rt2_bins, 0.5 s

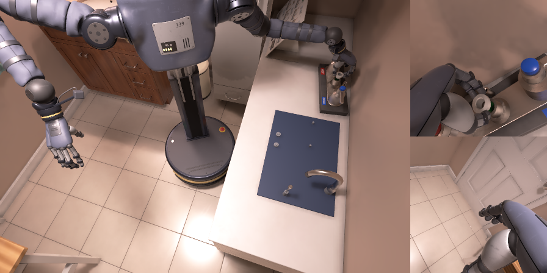R 351 -409 323, 0 0 -100, 100 0 0, 96, tips 15 -12 123, 21 106 124, 4 106 125, -13 107 122, -28 104 102. L 132 742 121, 0 0 -100, -41 -91 0, 27, tips 15 -27 124, 24 -67 125, 6 -69 125, -10 -43 56, -22 -42 51. Base. Camera 800 0 1011, -49 3 -87, 21 97 -8

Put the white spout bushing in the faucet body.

0 128 128 128 128 128 128 0 128 128 128 128 128 128 128 128 128 128 128 128 128 128 128 128 128 117 128 128 128 224 128 128 128 128 128 128 128 128 128 128 128 128 128 128 128 128 128 128
